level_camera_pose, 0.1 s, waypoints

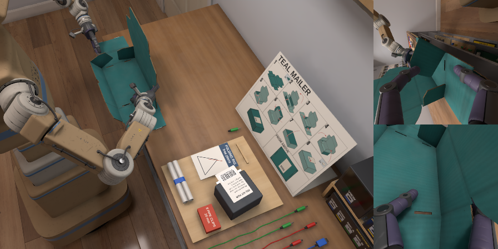R -183 1139 922, -8 49 87, 87 -39 31, 65, tips 0 -41 146, 0 41 147. L -396 1120 1111, 42 40 -81, -18 91 36, 60, tips 0 40 144, 0 -36 147. Base. Camera 1910, -1 84 55, 100 1 0
R454785481492549587587461531065t500500500i500500500 L401780528542540419482591536060t500500500i500500500 B500500500

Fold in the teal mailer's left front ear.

R454787480493550586586460530073t500491501i500499500 L392779547562529427482596523064t500502501i500498500
